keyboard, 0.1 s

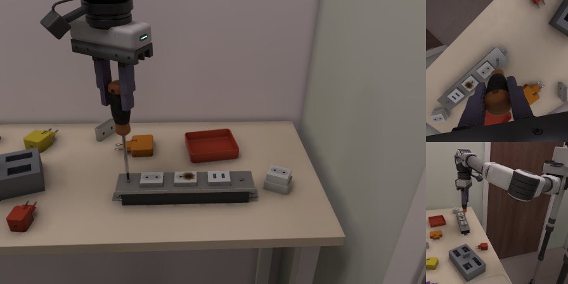R -145 273 561, -2 100 -1, -91 -1 42, 28. Base. Camera 474, 1 53 85, 100 -2 0

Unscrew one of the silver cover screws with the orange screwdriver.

> a1 f1 w1 e11 x10
